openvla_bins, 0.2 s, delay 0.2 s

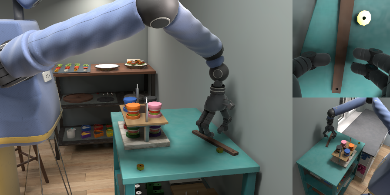R 287 153 1240, 0 96 27, -85 14 -51, 38, tips 0 -31 159, 15 30 160, -15 29 160. Base. Camera 530, 0 -96 -27

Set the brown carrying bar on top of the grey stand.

128 137 131 128 129 128 47 128 130 128 128 126 128 128 126 128 128 128 128
